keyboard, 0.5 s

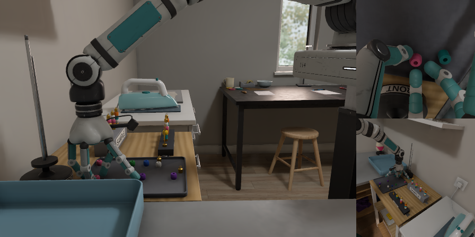R -209 288 612, 0 100 0, -65 0 -76, 23, tips 0 -20 146, 109 -35 132, 12 16 147, -11 16 147, -113 -36 129. Base. Camera 313, 0 24 97, 100 2 0

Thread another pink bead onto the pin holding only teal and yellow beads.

> f4 x23 thumb 0 9 -3 index -3 1 3 middle -4 -6 -3 ring 5 -7 -3 little 2 1 2
